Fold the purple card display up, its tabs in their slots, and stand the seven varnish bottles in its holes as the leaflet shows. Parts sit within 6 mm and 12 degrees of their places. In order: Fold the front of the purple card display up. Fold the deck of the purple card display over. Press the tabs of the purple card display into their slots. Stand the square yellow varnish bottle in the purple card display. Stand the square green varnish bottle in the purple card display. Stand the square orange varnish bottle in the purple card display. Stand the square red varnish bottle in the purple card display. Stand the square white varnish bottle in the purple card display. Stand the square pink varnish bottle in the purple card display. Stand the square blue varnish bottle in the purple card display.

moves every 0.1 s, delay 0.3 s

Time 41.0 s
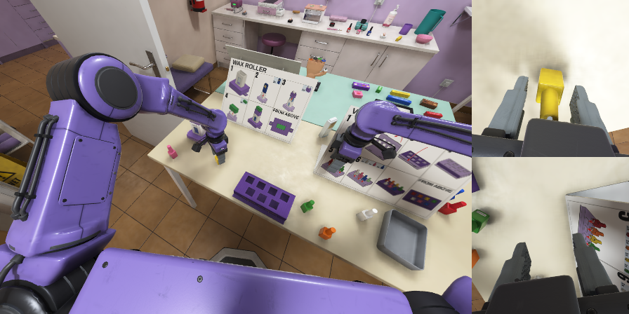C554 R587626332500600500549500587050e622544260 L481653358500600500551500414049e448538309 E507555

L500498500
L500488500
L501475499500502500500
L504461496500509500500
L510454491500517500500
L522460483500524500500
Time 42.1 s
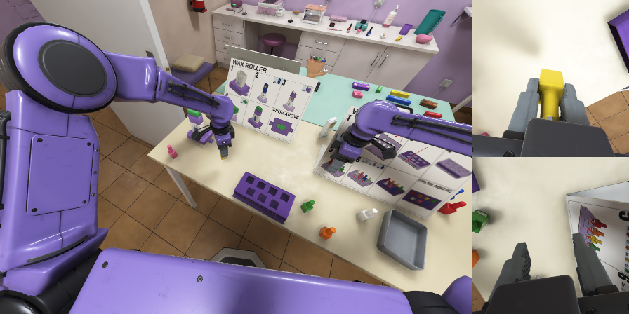C554 R587626332500600500549500587050e622544260 L489636352500600500525500403027e446529302 E507555

L552505461500524500500
L552504461500524500500
L553504461499524499500
L552504462499524499500
L549504463500523499500
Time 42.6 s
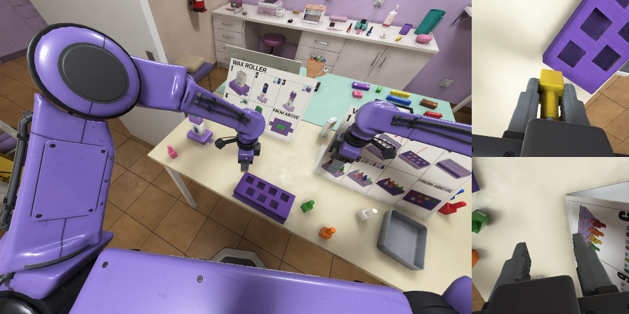C554 R587626332500600500549500587050e622544260 L511637336499600500488500401027e456528300 E507555

L545505466500521500500e524514499
L534510474500516500500e516519505
L522515483500510500500e509521510
L511513492500505499500
hold
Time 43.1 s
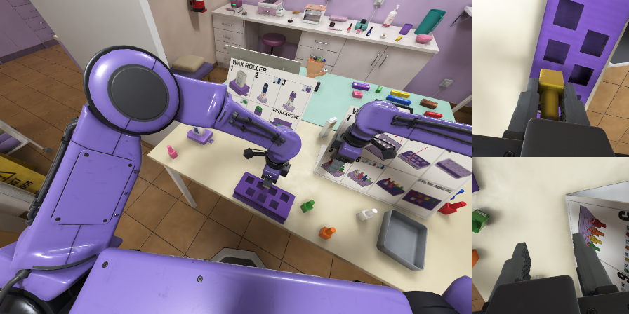C554 R587626332500600500549500587050e622544260 L532639320499600500455499411027e468532298 E507555

hold
hold
hold
hold
L500506501
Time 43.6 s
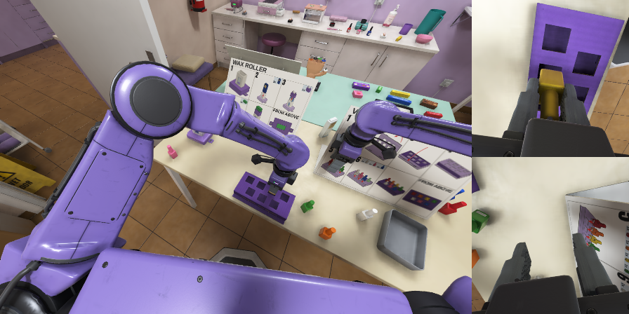C554 R587626332500600500549500587050e622544260 L537643317500600500450500414027e471538301 E507555

L500512501e500511507
L500518501e500517510
L500521501e501518510
L500521501e502516508
L500518500e502515507
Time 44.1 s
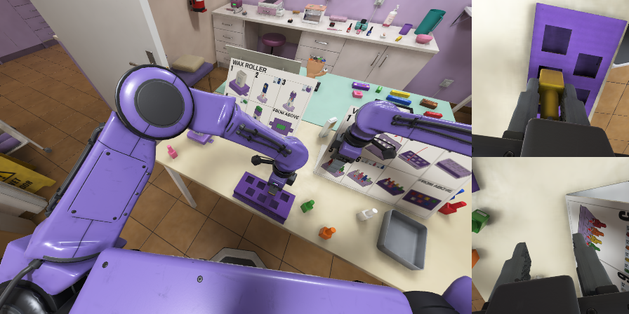C554 R587626332500600500549500587050e622544260 L537645317500600500449500414027e471539302 E507555

L500512499
L500506499500500500510
R500499500 L500501500500500500509
R499500499500501500500 L500498500
R494501491500507500500 L500489500
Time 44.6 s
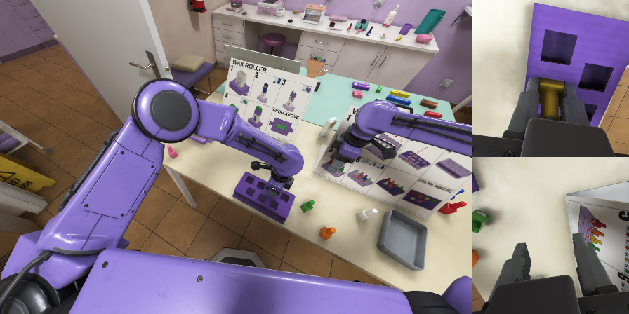C554 R587626332500600500549500587050e622544260 L537652317500600500450500414030e471546305 E507555

R487504481500514500500 L500477500
R478506469500522500500 L499463500
R472508459500529500500e501490486 L497455498
R468509453500533500500e499488485 L491457493
R467510451500535500500e497487487 L482465487
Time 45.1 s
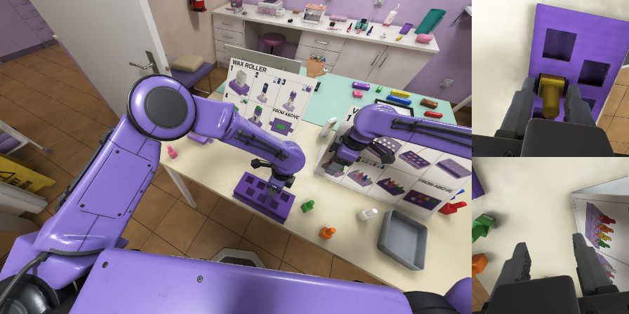C554 R585627328500600500558500582050e622543259 L537648317500600500450500414036e470544304 E507555

R469514454499533500500e493486494 L470476478
R473519461499529500500e492487501 L460483471
R481524473499521500500e492493509 L454487466
R489524484499513500500 L451488464
R495518493499507501500 L452489465
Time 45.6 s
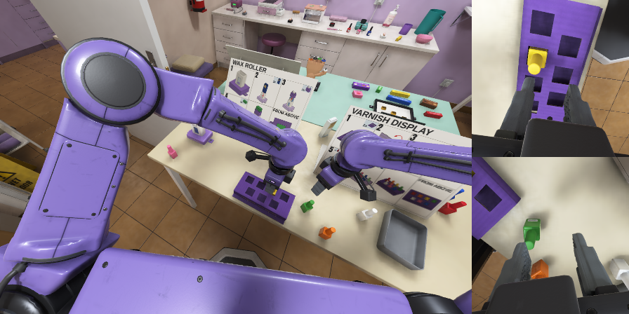C554 R572632309500600501589500546050e621538254 L530633313500600500450500414036e462533301 E507555

L455489466
L462491472
L470493478e475489490
L481497487e484495495
L491499494e492499499
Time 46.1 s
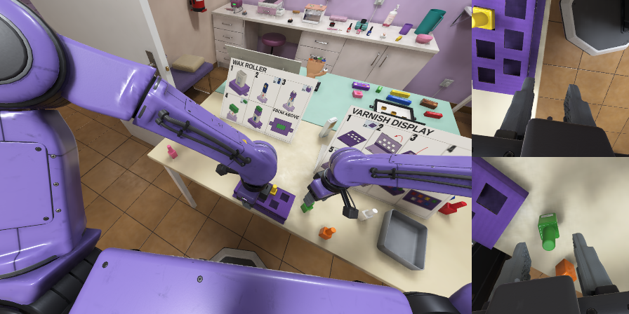C554 R568639304500600499595500531050e619536257 L510627298501600500450500414036e447520294 E507555

hold
L500500499
hold
hold
R500509499501500499500
